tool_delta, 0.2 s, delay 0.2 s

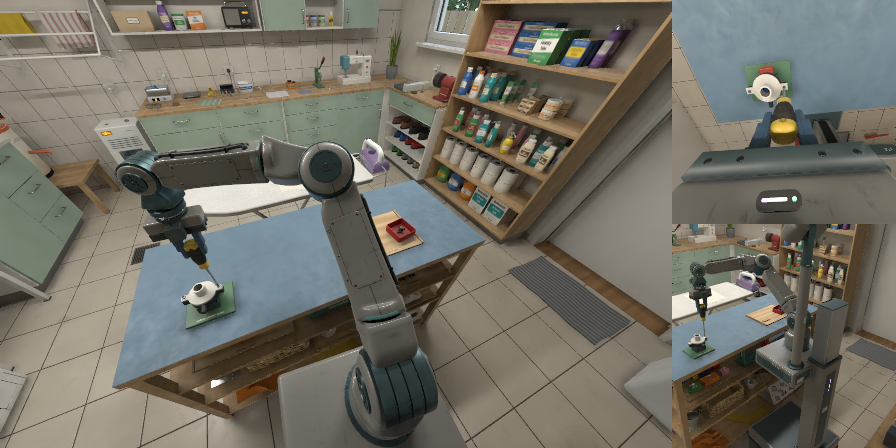R -367 455 370, 0 100 -5, 93 1 36, 31. Base. Head -18 44. Camera 708, 0 70 72, 100 0 0

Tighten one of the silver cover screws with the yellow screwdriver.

R500499504504501612491
